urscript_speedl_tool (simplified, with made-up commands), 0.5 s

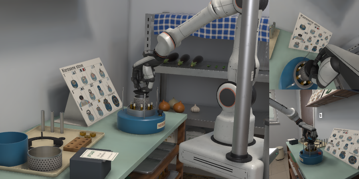R 43 434 1966, -4 100 4, -61 -6 79, 1, tips 25 50 154, 26 80 156, 9 64 89, -14 60 79, -31 59 72. Base. Camera 607, 0 21 98, 100 -2 0

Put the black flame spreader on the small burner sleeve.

speedl(in_tool([-0.002, 0.000, 0.007, 0.00, -0.04, 0.00]), a=5)
rq_move(255)
set_thumb([0.000, 0.000, 0.000])
set_index([0.000, 0.000, 0.000])
set_middle([0.000, 0.000, 0.000])
set_ring([0.000, 0.000, 0.000])
set_little([0.000, 0.000, 0.000])
set_base([0.000, 0.000, 0.000])
